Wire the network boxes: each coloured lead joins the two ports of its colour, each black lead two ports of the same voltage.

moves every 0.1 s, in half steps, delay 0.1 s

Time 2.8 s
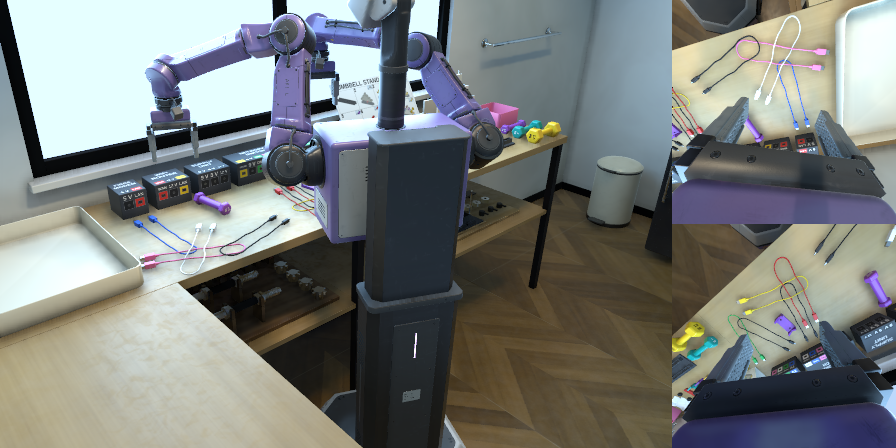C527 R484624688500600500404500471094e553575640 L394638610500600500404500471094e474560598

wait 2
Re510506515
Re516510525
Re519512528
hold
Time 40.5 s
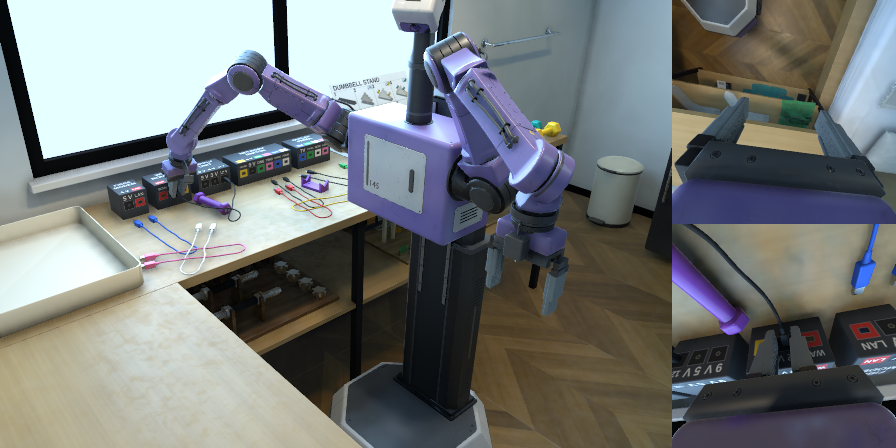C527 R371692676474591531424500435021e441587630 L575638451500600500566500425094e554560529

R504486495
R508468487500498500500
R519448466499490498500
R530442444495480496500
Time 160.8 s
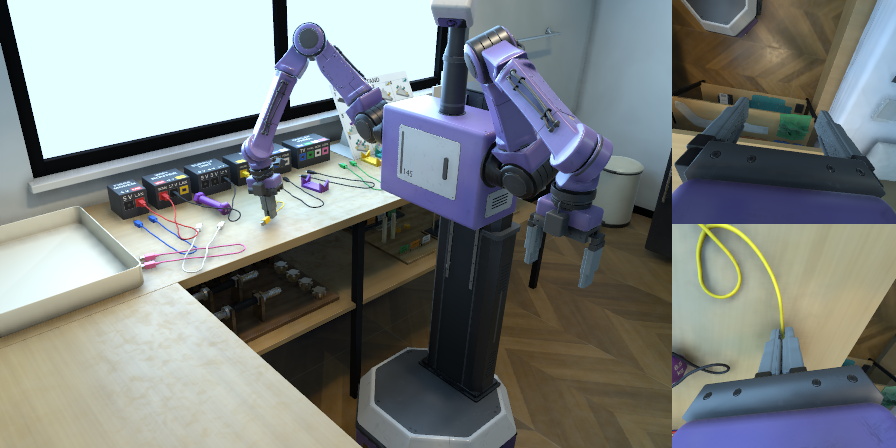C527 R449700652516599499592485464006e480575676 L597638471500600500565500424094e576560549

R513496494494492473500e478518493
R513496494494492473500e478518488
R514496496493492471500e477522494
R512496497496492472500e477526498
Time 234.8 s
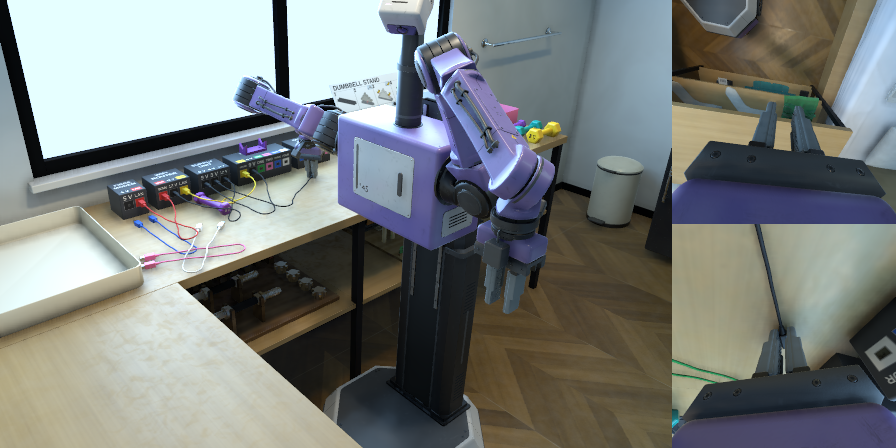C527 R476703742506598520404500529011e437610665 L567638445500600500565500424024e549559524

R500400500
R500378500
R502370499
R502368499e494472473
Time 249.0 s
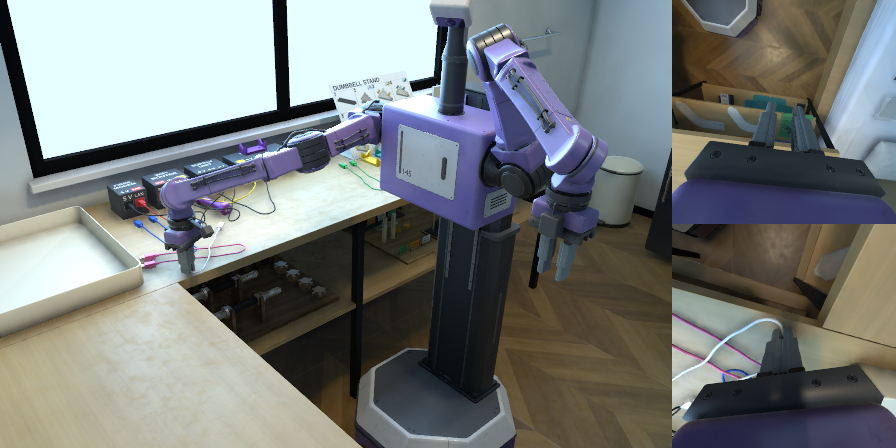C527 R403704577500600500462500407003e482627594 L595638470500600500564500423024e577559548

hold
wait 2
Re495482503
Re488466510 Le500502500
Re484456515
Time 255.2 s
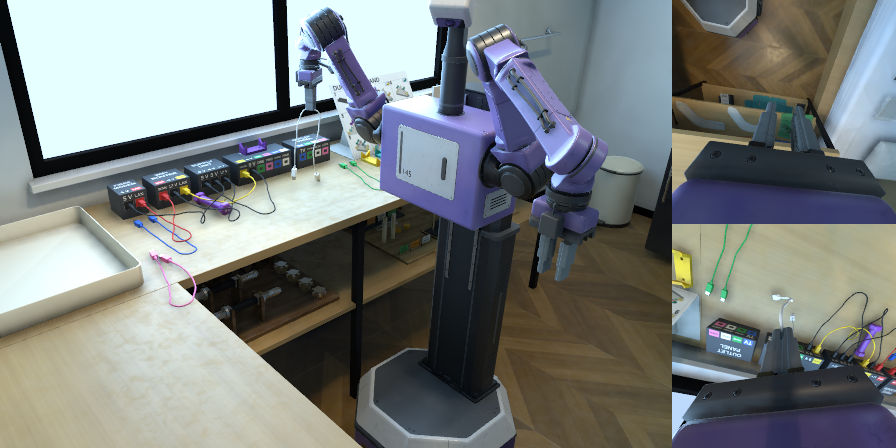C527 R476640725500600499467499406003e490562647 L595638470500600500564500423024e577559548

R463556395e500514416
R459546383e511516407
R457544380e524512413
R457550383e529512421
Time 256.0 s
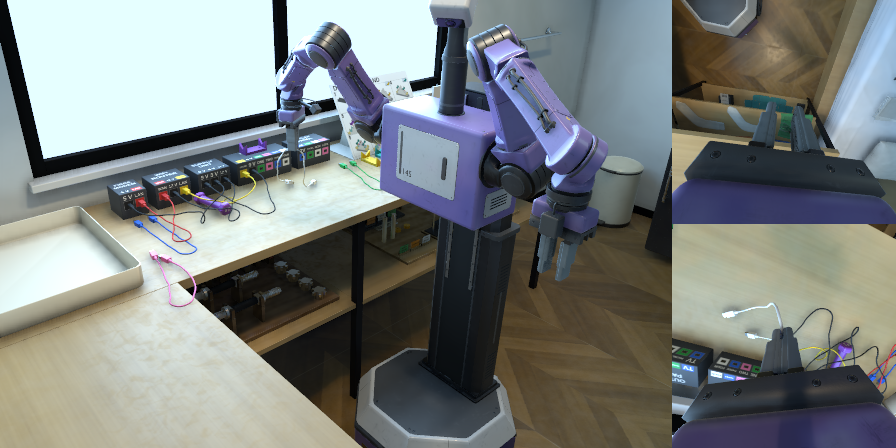C527 R463662688500600500467501406003e493568621 L595638470500600500564500423024e577559548

R476612437e466526491
R479620449e451530506
R481622457e442532517
R485620462e439536523
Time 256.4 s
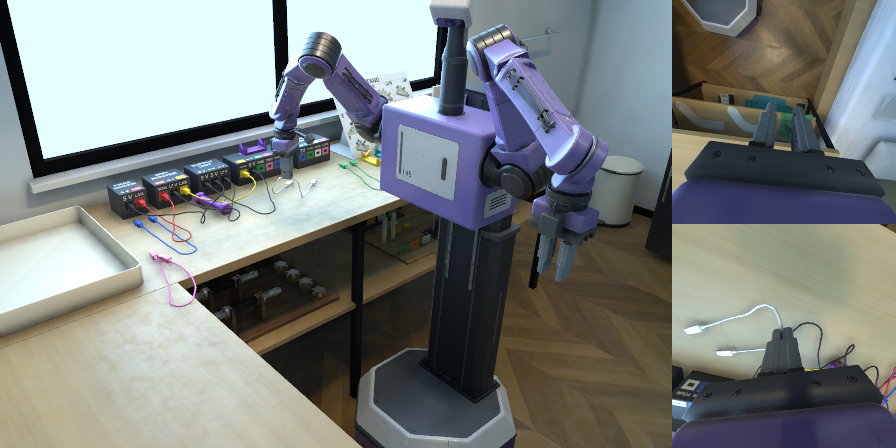C527 R459682677501600500467500406003e488573617 L595638470500600500564500423024e577559548

R486608468e443536526
R489584476
R492556484
R496528491
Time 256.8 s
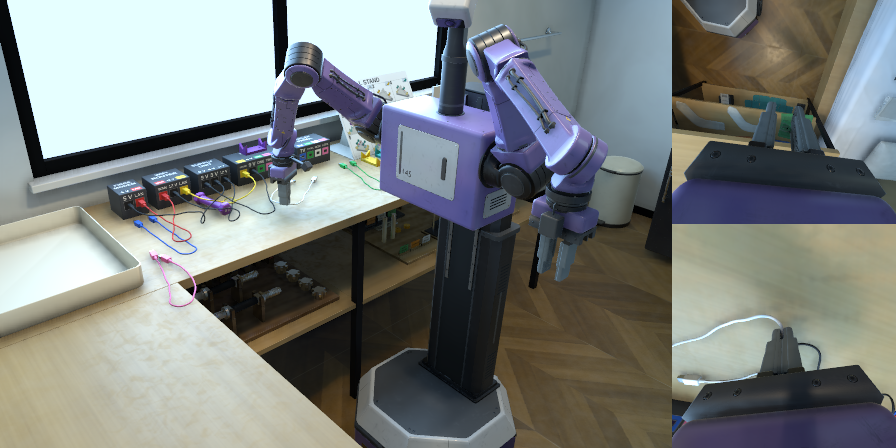C527 R457700671501600500467500406003e478580621 L595638470500600500564500423024e577559548

hold
hold
hold
hold
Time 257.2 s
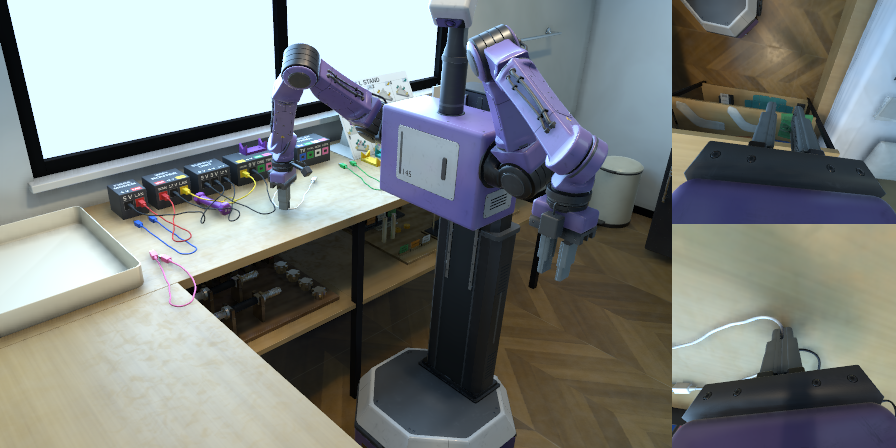C527 R457702671500600500467500406003e476581622 L595638470500600500564500423024e577559548

hold
hold
hold
R500500500500500500529
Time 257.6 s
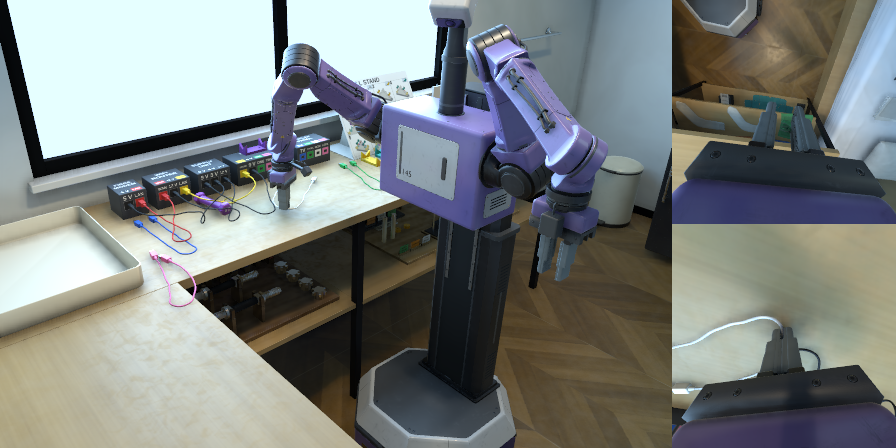C527 R457702671500600500467500406003e476581622 L595638470500600500564500423024e577559548

hold
hold
hold
R500494500
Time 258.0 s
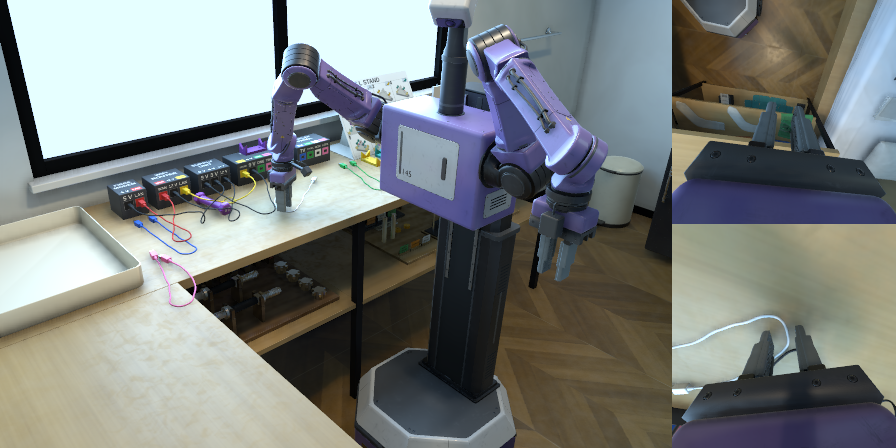C527 R457702671500600500467500406032e476581622 L595638470500600500564500423024e577559548

R500480500
R499460503
R502434506500504500500e542474473
R501422516500516500500
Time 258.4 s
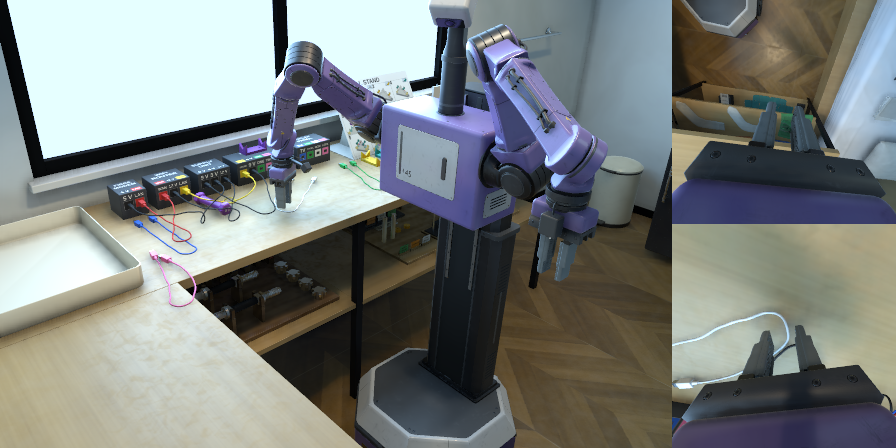C527 R457698671500600500467500406032e478580621 L595638470500600500564500423024e577559548

R500432540501538502500
R498454566501560502500
R497478583501576502500e468506535
R499490589503582501497e458516542
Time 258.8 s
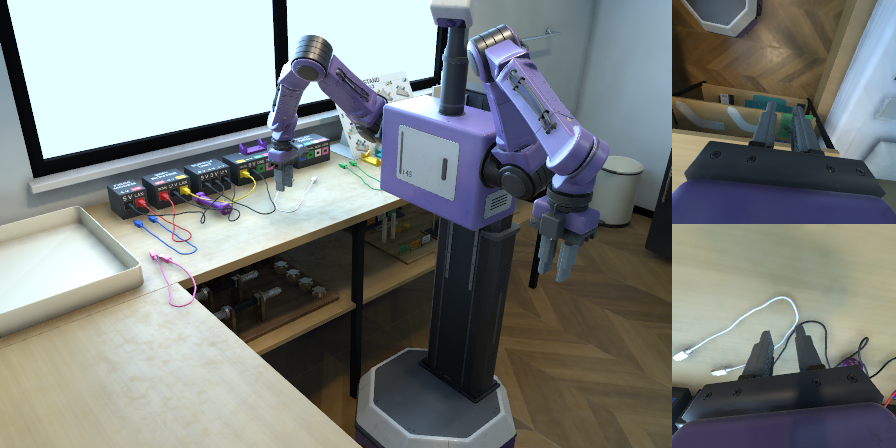C527 R457687678499600500445499416032e483576620 L595638470500600500564500423024e577559548

R499494589503582501500e456520543
R500494588503582501500e460520548
R500492588503582501500e461522550
R499494589503582501500e462522551
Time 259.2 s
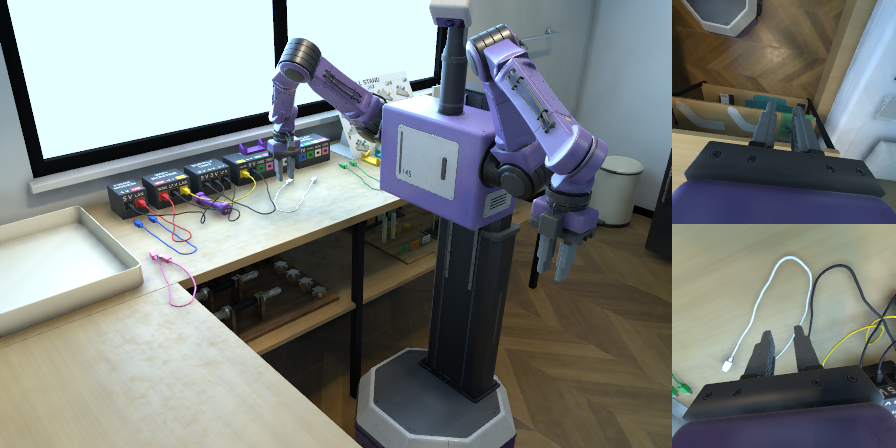C527 R456685694499600502412500453029e475578628 L595638470500600500564500423024e577559548

R499494589504582502500e465524552
R499496589503580501500
R500494588504580499500
R501498585504580499500
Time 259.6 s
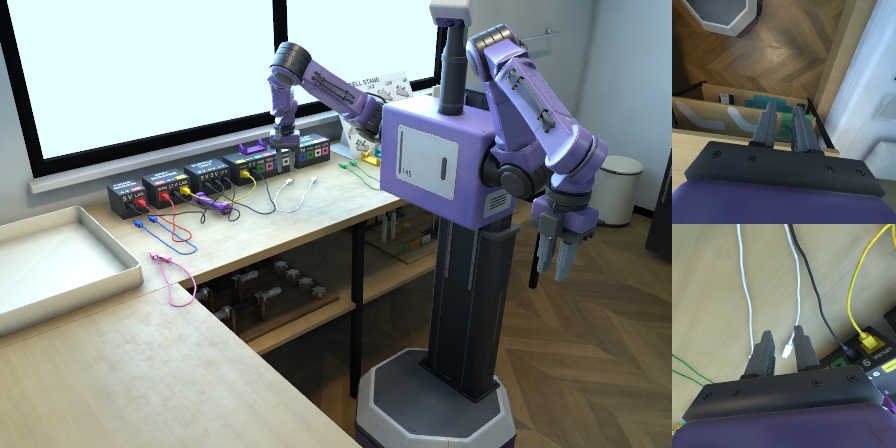C527 R455684710500600503400500501029e469583638 L595638470500600500564500423024e577559548

R500512584504578499500e470536560
R499528572503568501500e472540559
R500542548503544501500
R501542523503522501500
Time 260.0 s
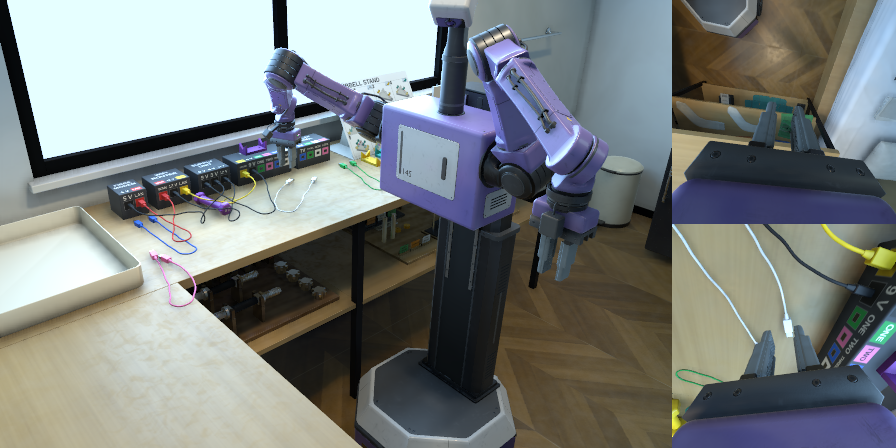C527 R455687724502600504411500545029e463588648 L595638470500600500564500423024e577559548

hold
R500510500
R499502498500500500500
hold
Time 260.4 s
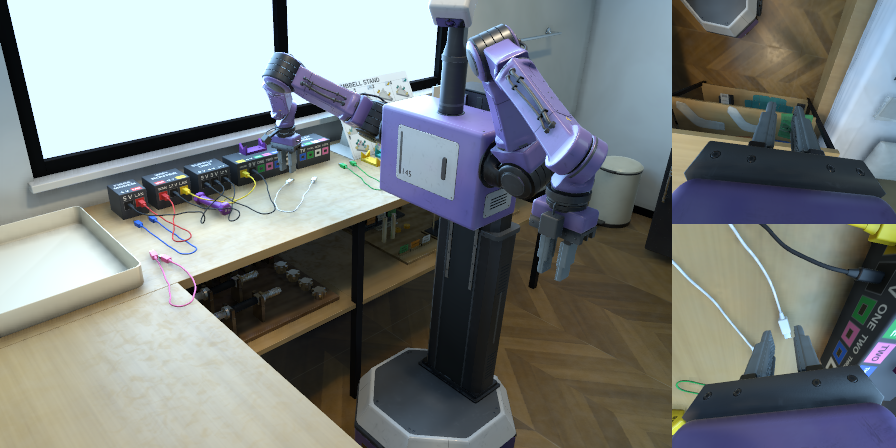C527 R455691725503600505413500550029e461591652 L595638470500600500564500423024e577559548

R500500500
R500504500500498500500
R500514500500492500500
R501528502500488500500
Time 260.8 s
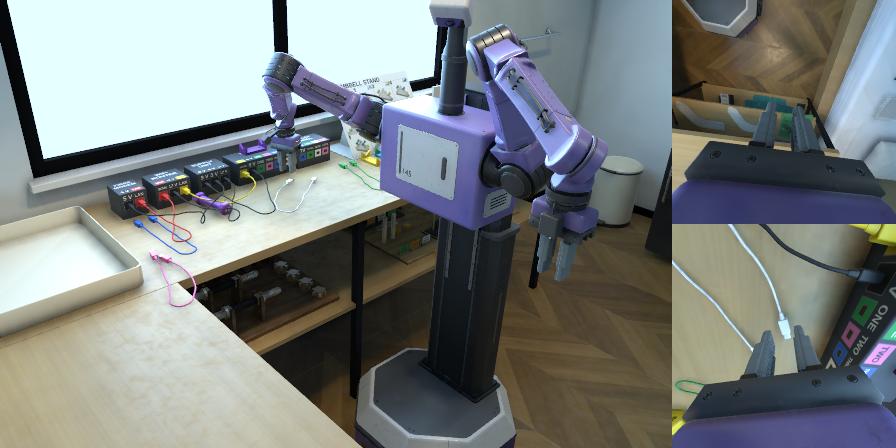C527 R455692725503600505413500549029e461592652 L595638470500600500564500423024e577559548

R501542502500488500500
R501550502500490500500
R501548502
R501536502
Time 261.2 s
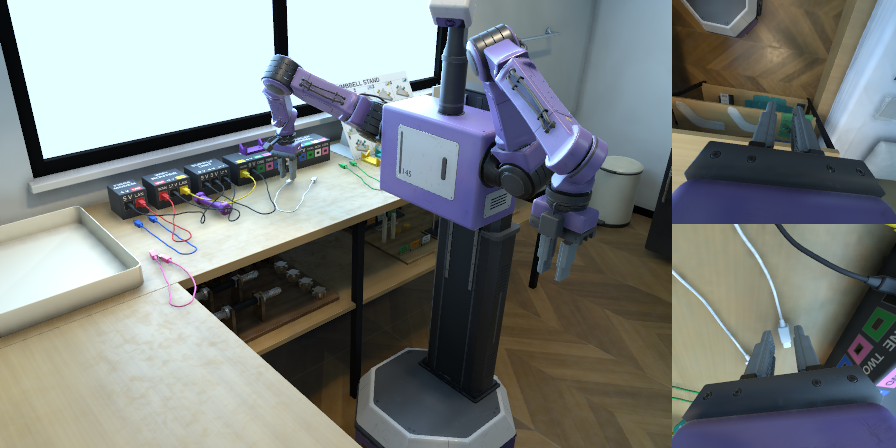C527 R455699726503600505410500543029e460594655 L595638470500600500564500423024e577559548

hold
R502508499
hold
hold
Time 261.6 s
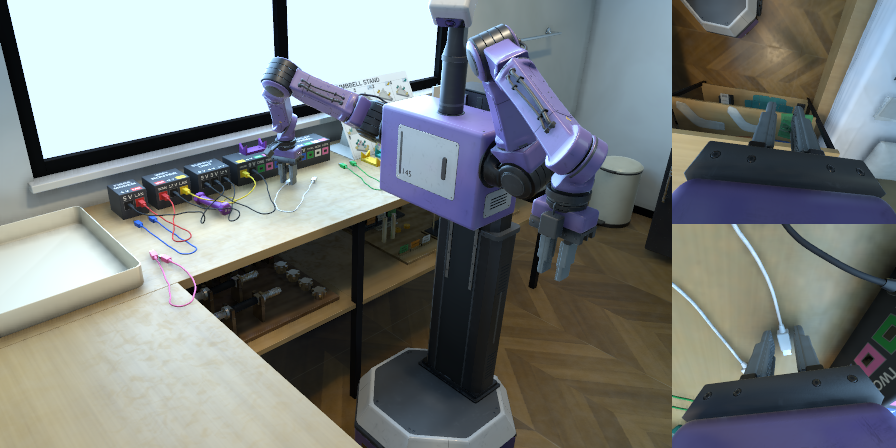C527 R455703726502600505410500543029e460596657 L595638470500600500564500423024e577559548

hold
R500498500500500500471
hold
hold
R500500500
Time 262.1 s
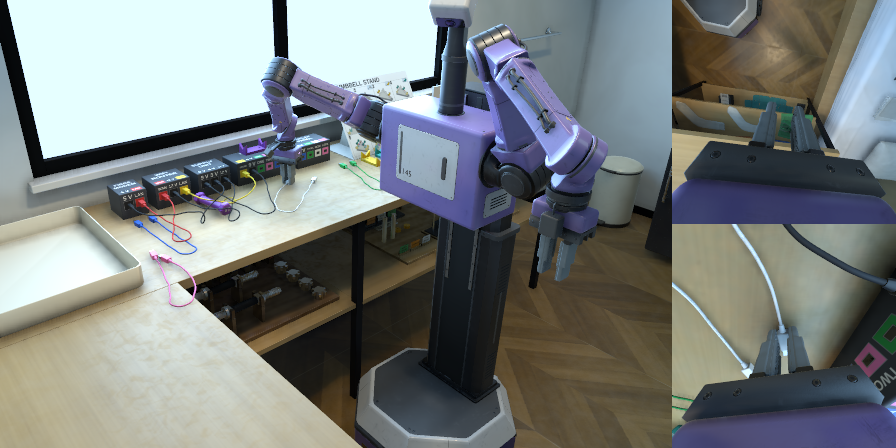C527 R456703726502600505410500543015e460596657 L595638470500600500564500423024e577559548

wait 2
R500484500e501498490
R500464500e503488483
R500430500e510472472
R501404502500494500500e517460467
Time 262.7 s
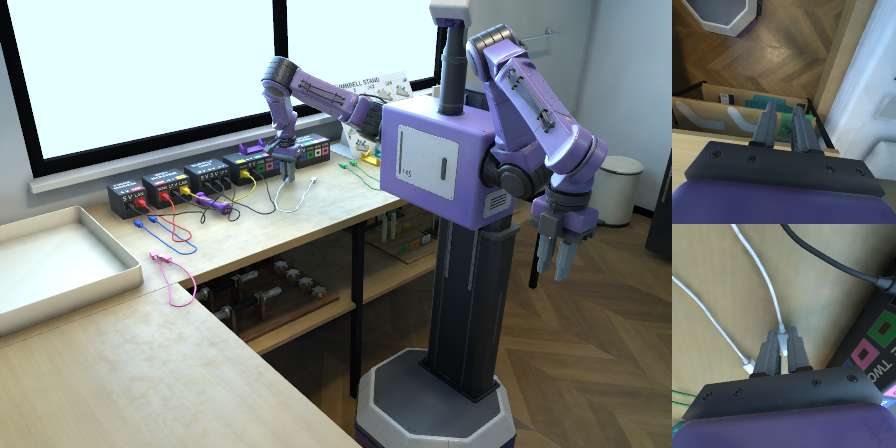C527 R455699726502600505410500543015e460595656 L595638470500600500564500423024e577559548

R505396511500476500500e522456476
R509406521498456501500e522460490
R514438532497436499500
R515470538499426498500
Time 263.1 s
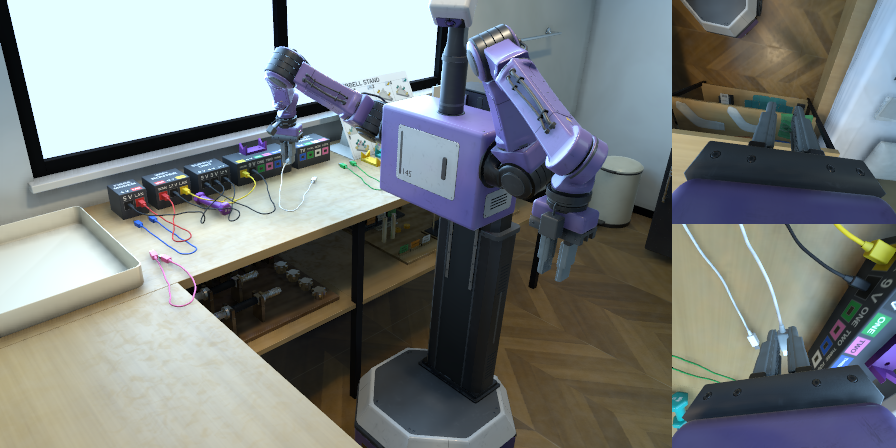C527 R456682728501600505404499527015e463588652 L595638470500600500564500423024e577559548

R515492541500420500500
R514500539500420500500e507496541
R514500539500418500500e507498541
R515502538500420500500e506502542
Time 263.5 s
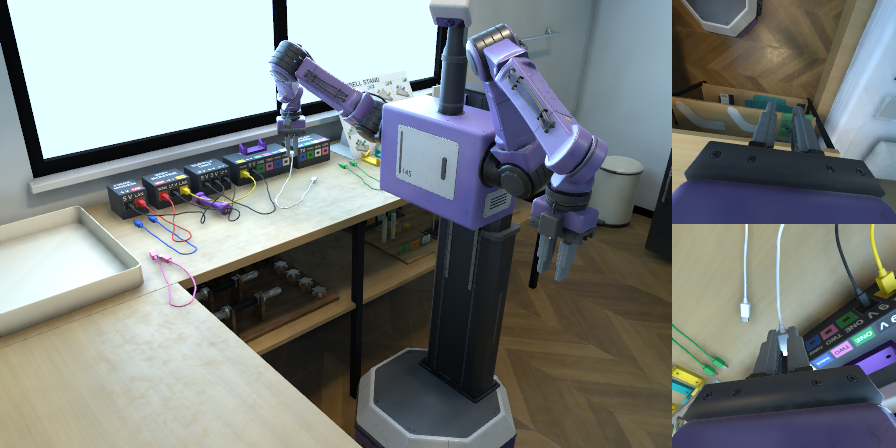C527 R459680735499600504402500480015e465585658 L595638470500600500564500423024e577559548

R512516540500424500500
R508534538500434500500
R503546529502456499500
R498544518502476499500
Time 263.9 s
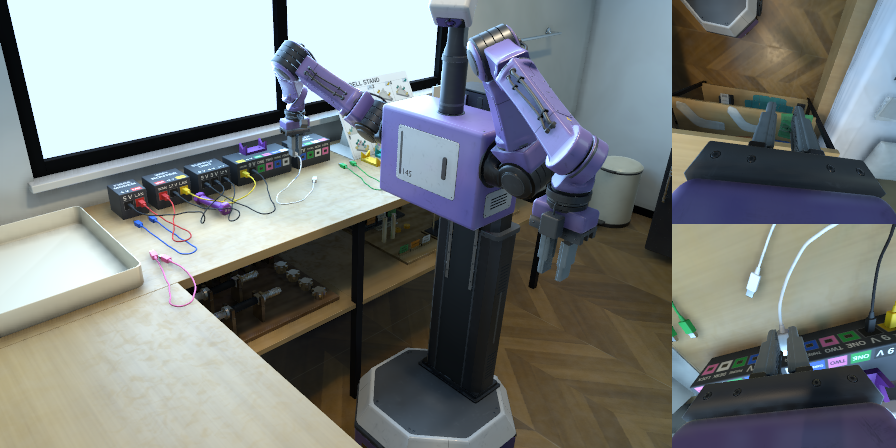C527 R460684742497600503420500439015e466586666 L595638470500600500564500423024e577559548

R498530508
hold
R500502500
hold
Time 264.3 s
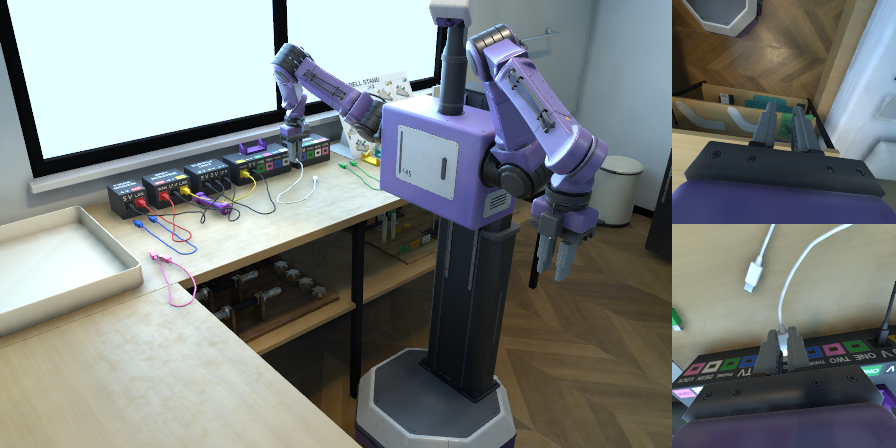C527 R460689743497600504425501434015e466589670 L595638470500600500564500423024e577559548

hold
R495510503498500501500
R490520507
R485528510
R483526514501500502500
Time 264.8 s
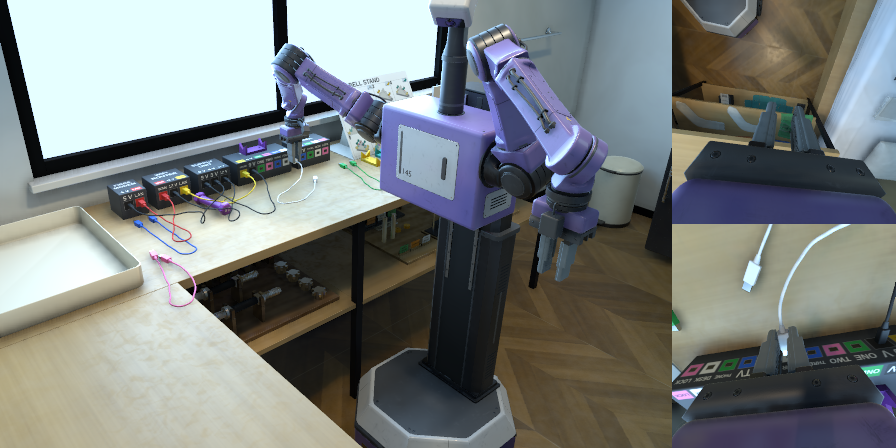C527 R459690744497600503424500434015e466590672 L595638470500600500564500423024e577559548

R482516517
R483506518
R483500521501500502500
R481500522
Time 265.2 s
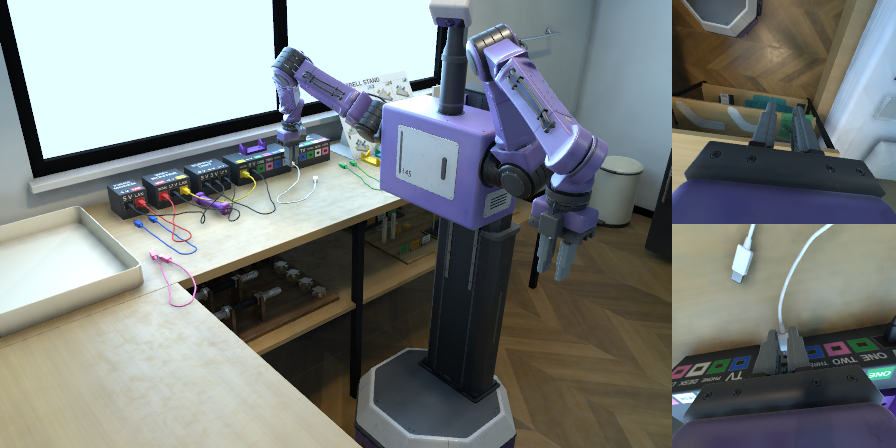C527 R456693746497600503424500434015e465592675 L595638470500600500564500423024e577559548

R479500526502500503500
R477500527505500504500
hold
hold
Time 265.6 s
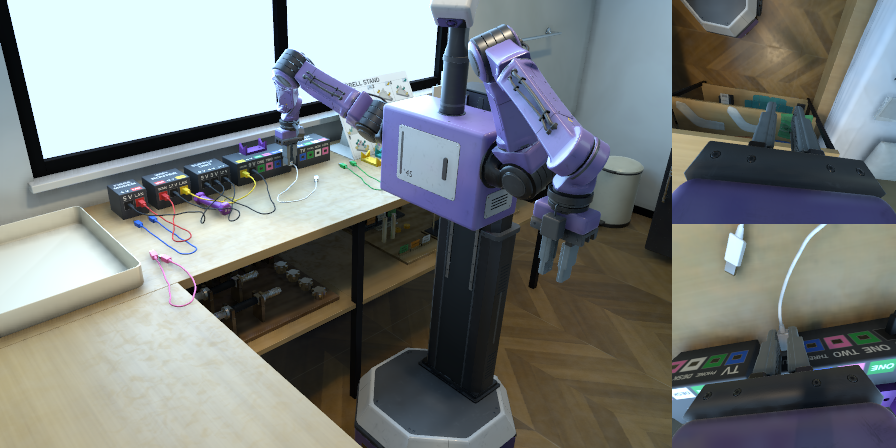C527 R454693749497600502425499434015e465594677 L595639469500600501564500423024e577559548

R487500513
R491500508504502502500
R497500502501502502500
R499500498500500500500
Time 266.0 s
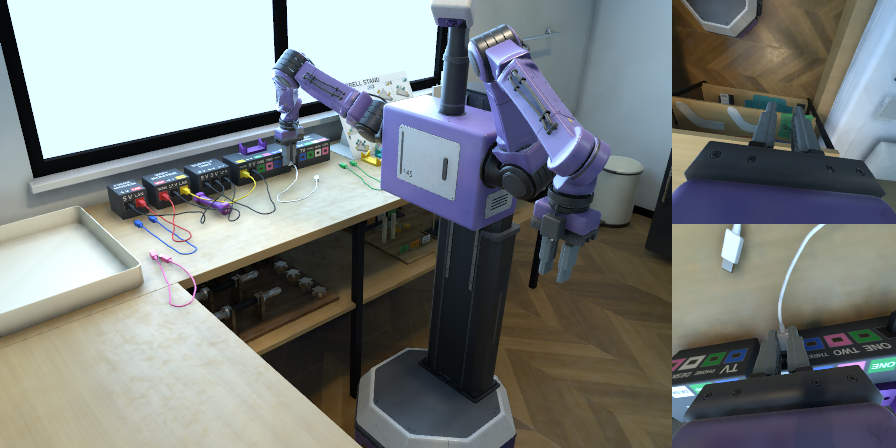C527 R454693749496600503425499434015e465594677 L595639469500600501564500423024e577559548

R501500497
hold
hold
R502500499500500500510
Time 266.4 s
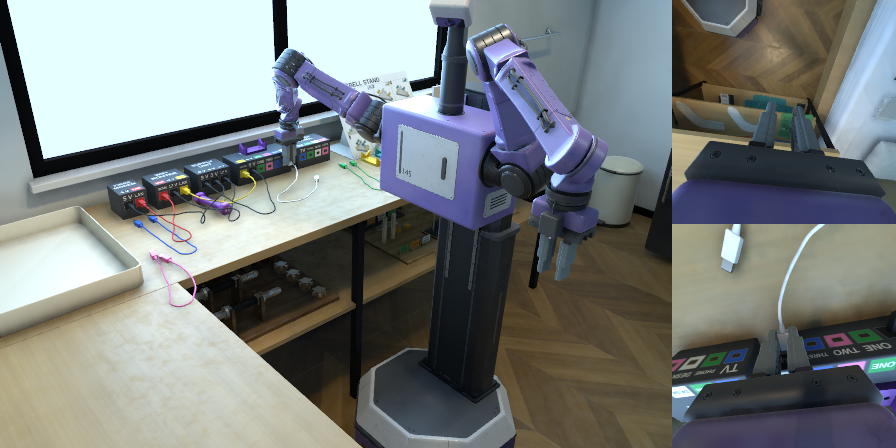C527 R454693749496600503425499434015e465594677 L595638470500600500564500423024e577559548

hold
hold
hold
R502496499
R502486496e498498489
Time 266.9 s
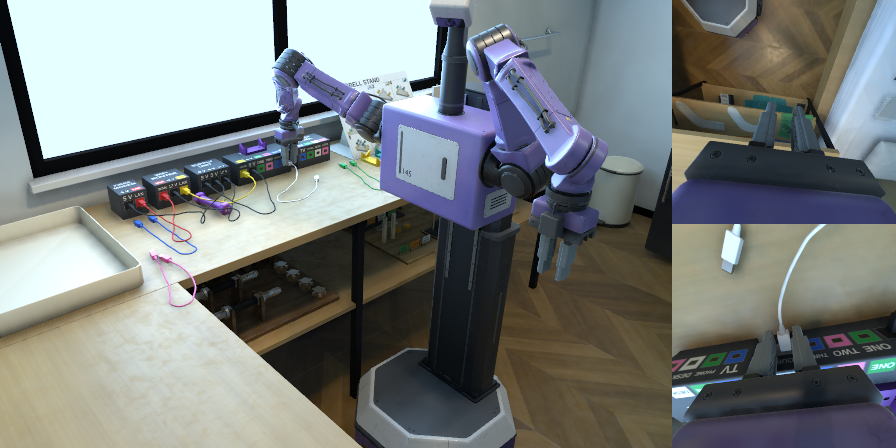C527 R454693749496600503425499434025e465594677 L595638470500600500564500423024e577559548

R508474490500502500500
R520454482500506500500
R532442472500516500505
R552452463500536500500
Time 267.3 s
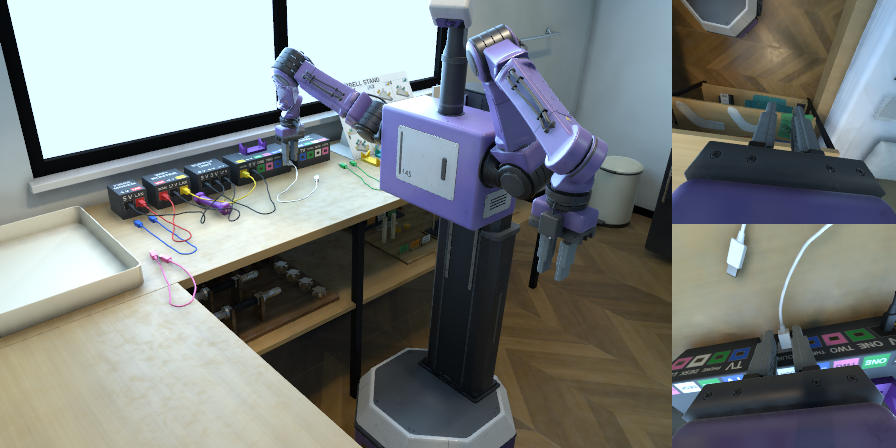C527 R456690747496600503424499435025e465592674 L595638470500600500564500423024e577559548

R571472456500554500500
R582492453500568500500e499480458
R584502452500572500500e498488463
R578520458501568497500
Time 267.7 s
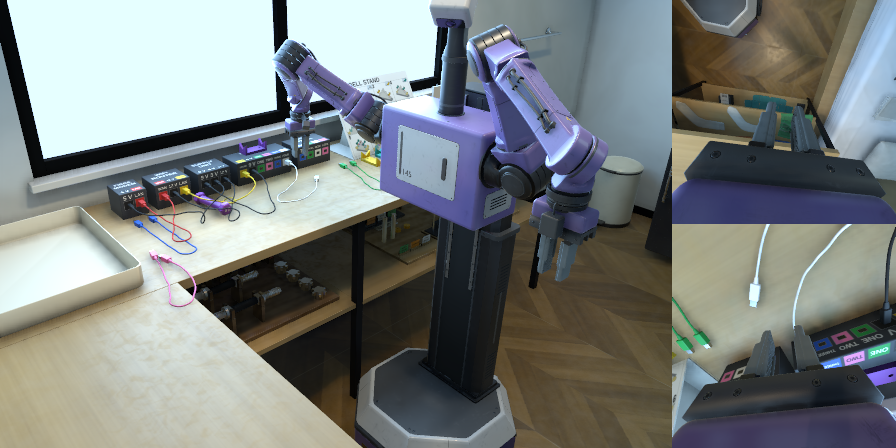C527 R467683740497600505409499459030e467585666 L595638470500600500564500423024e577559548

R567536463499556498500
R544544476499536498500
R521542489500518500500
R506528498
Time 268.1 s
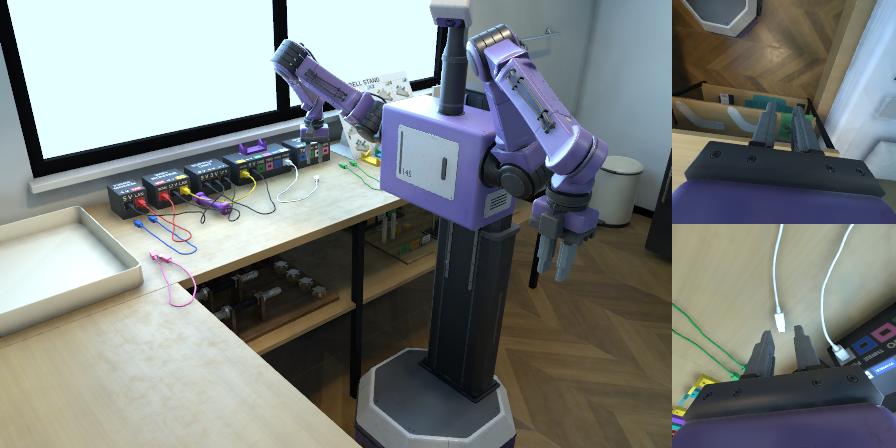C527 R479688734499600505400500493030e466585664 L595638470500600500564500423024e577559548

R502514499500502500500
hold
hold
R500498500
